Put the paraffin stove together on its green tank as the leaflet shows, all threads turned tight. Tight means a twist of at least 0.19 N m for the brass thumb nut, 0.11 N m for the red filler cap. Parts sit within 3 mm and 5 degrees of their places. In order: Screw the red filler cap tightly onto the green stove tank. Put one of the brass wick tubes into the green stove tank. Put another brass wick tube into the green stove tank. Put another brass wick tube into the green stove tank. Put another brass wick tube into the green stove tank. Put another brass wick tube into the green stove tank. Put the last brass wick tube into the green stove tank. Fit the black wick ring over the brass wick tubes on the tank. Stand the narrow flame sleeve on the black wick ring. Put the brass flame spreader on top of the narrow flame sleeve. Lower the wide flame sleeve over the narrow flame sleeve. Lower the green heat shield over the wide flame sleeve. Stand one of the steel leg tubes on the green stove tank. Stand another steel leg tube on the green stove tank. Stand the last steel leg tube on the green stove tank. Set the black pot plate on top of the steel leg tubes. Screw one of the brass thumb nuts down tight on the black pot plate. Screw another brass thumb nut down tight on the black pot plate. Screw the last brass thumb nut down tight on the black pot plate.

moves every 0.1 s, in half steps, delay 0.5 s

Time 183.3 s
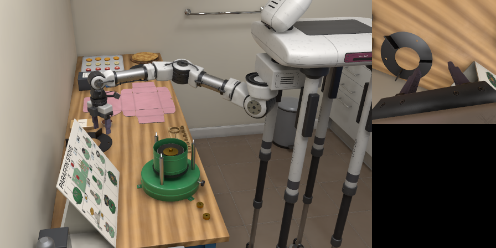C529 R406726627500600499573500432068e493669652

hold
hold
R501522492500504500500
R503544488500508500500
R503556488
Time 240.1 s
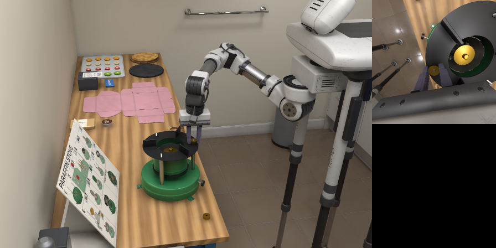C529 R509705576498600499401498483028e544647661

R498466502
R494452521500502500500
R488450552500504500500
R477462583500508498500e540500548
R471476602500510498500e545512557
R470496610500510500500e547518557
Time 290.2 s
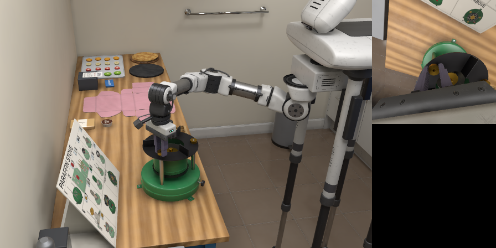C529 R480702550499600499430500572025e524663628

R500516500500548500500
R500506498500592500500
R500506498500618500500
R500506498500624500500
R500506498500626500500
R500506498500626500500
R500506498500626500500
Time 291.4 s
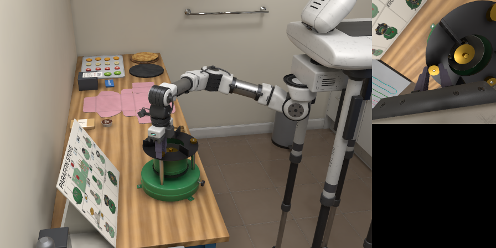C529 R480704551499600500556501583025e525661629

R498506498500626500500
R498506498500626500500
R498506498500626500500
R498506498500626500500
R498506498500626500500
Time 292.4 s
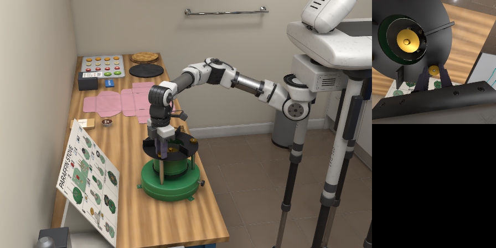C529 R480704551500600499539499408025e527652629

R498506500500626500500
R498506500500626500500e502496500
R498506500500626500500e498506500
R498506500500618500500
R498506500500578500500
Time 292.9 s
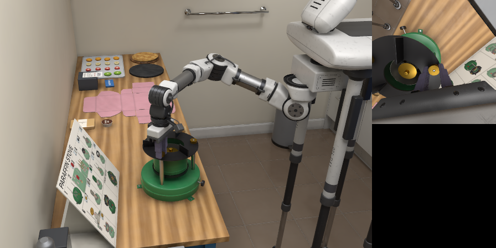C529 R480704551499600499446499416025e529649628

R498506500500534500500
R498506500500508500500
hold
hold
R498506500500500500510
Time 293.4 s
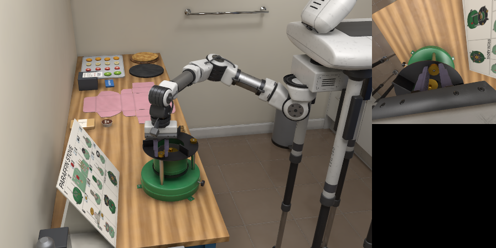C529 R480704551499600499400499506025e529648628

hold
hold
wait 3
R502498498500474500500
R500500498500430500500
R500500500500394500500
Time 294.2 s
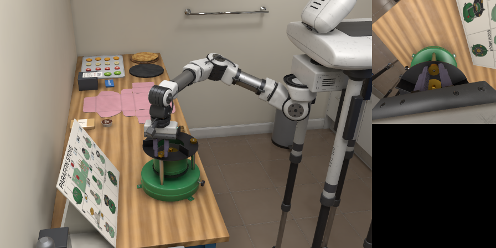C529 R480704551499600499400499510029e529648628

R500500500500380500500
R502500500500378500500
R500500500500376500500
R500500500500376500500
R500500500500378500500
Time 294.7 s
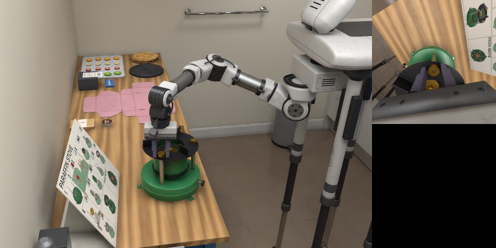C529 R480705550499600499402499480035e528651629

R500500500500378500500
R500500500500378500500
R500500500500376500500
R500500500500378500500
R500500500500378500500
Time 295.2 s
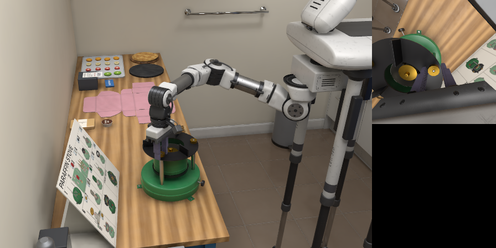C529 R480704551499600499469499405035e526655629

R500498500500378500500
R502500500500376500500
R500500498500376500500e496520498
R500500498500378500500
R500500500500378500500
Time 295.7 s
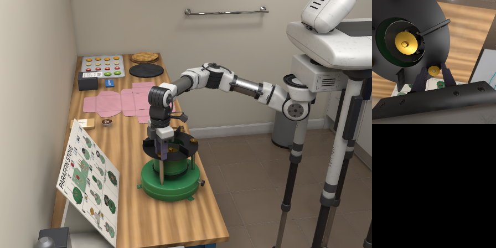C529 R480704551500600499567500426035e525659629

R500500500500378500500
R500500502500376500500
R500500500500378500500
R500500500500378500500e500494498
R500500500500378500500e502486500
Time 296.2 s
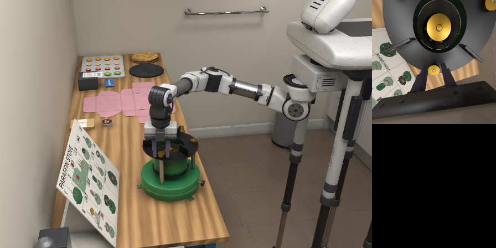C529 R480704550499600500597501522035e525663629

R500498502500376500500
R500500500500376500500
R500500498500378500500
R500500500502404500500
R500498500502448500500
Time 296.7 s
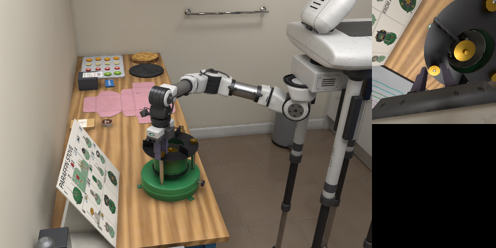C529 R480704550499600499538501592035e524664629

R500500500
R500500500500498500500
hold
R500500500500500500466
hold
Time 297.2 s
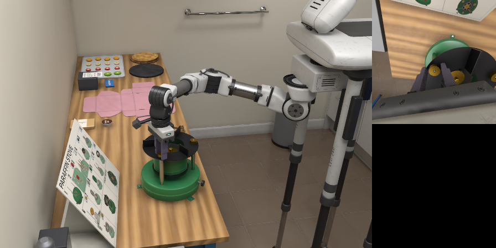C529 R480704551499600500439500579035e524664628

hold
hold
hold
hold
R500500500498508500500
R500500500498548500500
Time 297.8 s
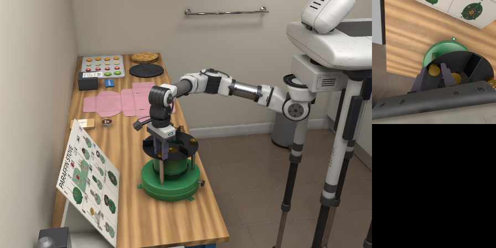C529 R480704550499600500436500577030e524664628

R502500500500590500500
R502500500500616500500
R502500500500622500500
R502500498500622500500
R502500498498622500500
R502500498498622500500
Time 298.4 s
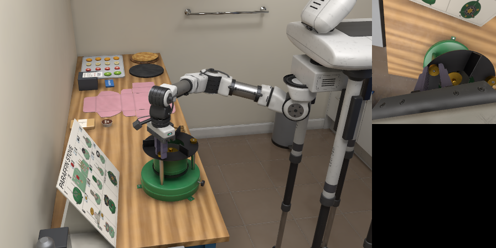C529 R480704551499600499453500588025e524663629

R502500498498624500500
R502500498498624500500
R500500498498622500500
R500500498498622500500
R500500496500622500500
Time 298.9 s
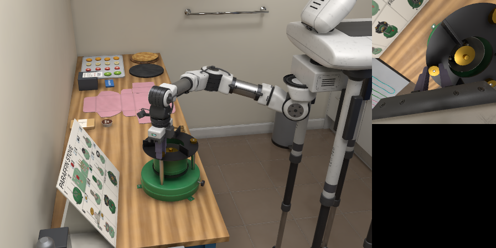C529 R480704551499600499553501585025e525660629

R500500496500624500500
R500500496498624500500
R498500496498622502500
R498500498500622502500
R498500498500622500500
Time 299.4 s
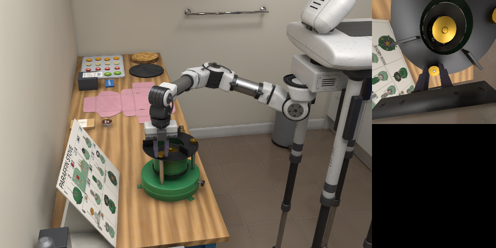C529 R480704551499600499600501495025e526656629

R498500498500624500500
R498500498500624502500
R498500498500624502500e504488498
R498500498500622502500e498504500
R498500498500622500500
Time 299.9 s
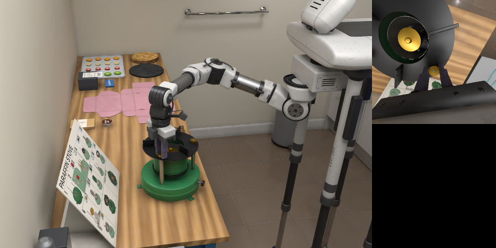C529 R481704551500600499545500411025e528652629

R498500500500622500500e502494498
R498500500500624500500e500502500
R498500500500624500500
R498500500500616500500
R498500500500576500500
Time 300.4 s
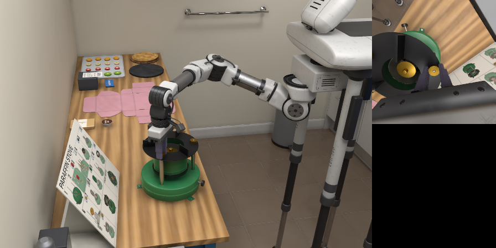C529 R481704550499600499453499412025e528649629

hold
hold
R500500500500500500500
hold
hold
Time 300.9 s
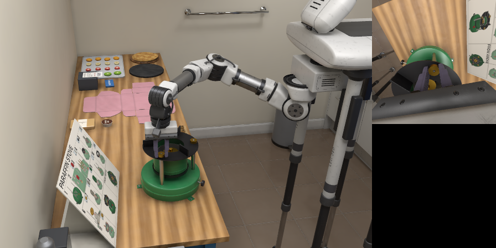C529 R480704550499600499400499504025e529647628

R500500500500500500510
hold
hold
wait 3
R500500500500474500500e496512502
R500500500500430500500
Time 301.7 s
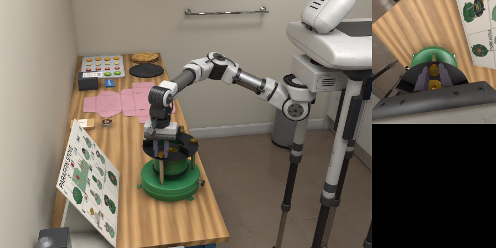C529 R480704550499600499400499510033e529647628

R500500500500394500500
R500500500500380500500
R500500500500378500500
R500502500500376500500
R500500500500376500500
R500500500500378500500
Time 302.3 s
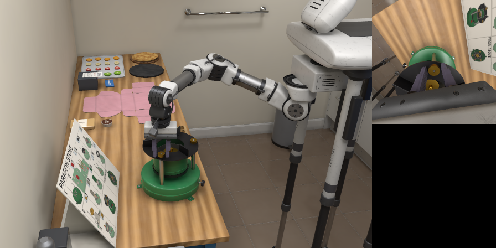C529 R480704550499600499402499480035e528650628

R500500500500378500500
R500502500500378500500
R500500500500376500500
R500500500500376500500
R500500500500378500500
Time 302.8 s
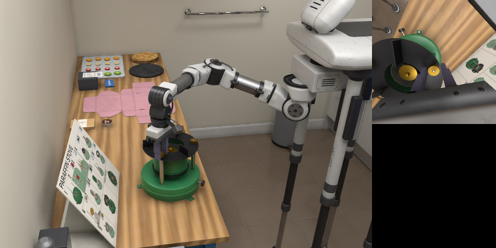C529 R480704550500600499459499409035e527654629

R500500500500378500500
R500500500500378500500
R500500500500376500500
R500500500500376500500
R500500500500378500500
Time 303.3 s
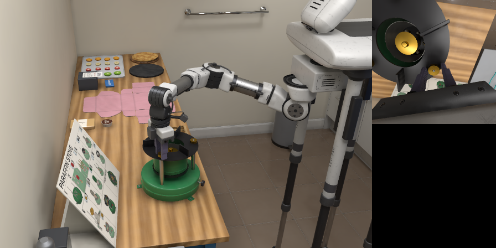C529 R480704551499600499568500427035e525659629

R500500500500378500500
R500500500500378500500
R500500498500376500500
R500502500500378500500
R500500500500378500500
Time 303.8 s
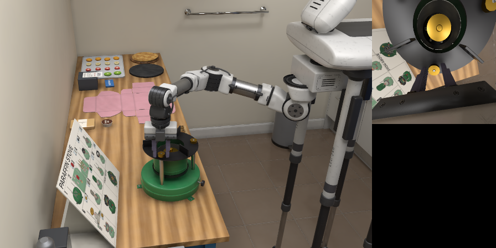C529 R480704551499600499597501523035e525662629

R500500502500378500500e502490504
R500500500500376500500
R500500500500376500500
R500500498500402500500
R500500500500448500500
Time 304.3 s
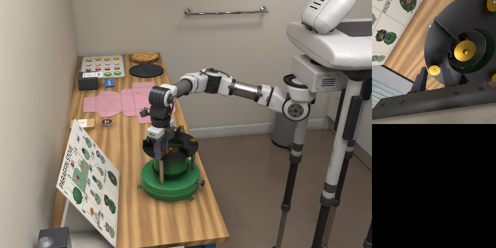C529 R480704550499600499538501593035e524664629

hold
hold
hold
R500500500502500500466
hold
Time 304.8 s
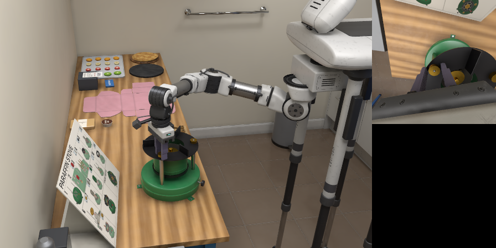C529 R480704550499600499438501579035e524664629

R500500500500500500500
hold
hold
hold
R500500498500526500500
R500500500500570500500
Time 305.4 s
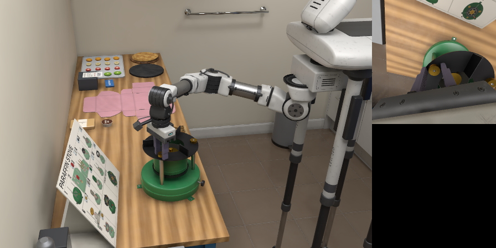C529 R480704550499600499436500577035e524664629

R500500498500606500500
R500500500500620500500
R500500498500622500500
R500500498500624500500
R500500498500624500500
